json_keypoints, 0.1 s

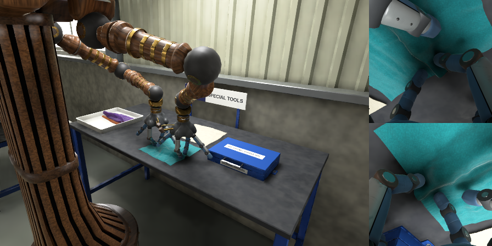R 404 -389 20, 0 0 -100, 95 30 0, 28, tips 0 -26 179, 145 0 158, 0 21 179, -146 0 158. L 400 -192 20, 0 0 -100, -98 -18 0, 22, tips 0 21 179, 146 0 158, 0 -21 179, -145 0 158. Base. Camera -353 -1090 579, 69 63 -36, 68 -74 1
{"right": {"points": [403.9, -388.9, 139.9, 380.9, -396.0, 20.0, 426.3, -381.7, 19.9], "thumb": [0.0, -25.8, 179.4], "index": [145.5, 0.0, 157.7], "middle": [0.0, 21.4, 179.0], "ring": [-145.8, 0.0, 157.5]}, "left": {"points": [400.2, -192.2, 139.9, 379.6, -195.6, 19.9, 420.8, -188.0, 19.9], "thumb": [0.0, 20.7, 178.9], "index": [145.6, 0.0, 158.0], "middle": [-0.1, -20.7, 178.5], "ring": [-145.1, 0.0, 158.5]}, "base": [0.0, 0.0, 0.000]}

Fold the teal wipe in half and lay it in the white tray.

{"right": {"points": [403.4, -389.0, 140.0, 383.2, -395.2, 20.0, 423.6, -382.5, 20.0], "thumb": [0.0, -25.3, 179.2], "index": [145.8, 0.0, 157.4], "middle": [0.0, 15.8, 179.1], "ring": [-146.1, 0.0, 157.2]}, "left": {"points": [400.2, -192.3, 139.7, 383.7, -194.9, 19.7, 416.6, -188.9, 19.7], "thumb": [0.0, 15.6, 178.9], "index": [146.1, 0.0, 157.9], "middle": [-0.1, -16.2, 178.6], "ring": [-146.3, 0.0, 157.6]}, "base": [0.0, 0.1, 0.000]}
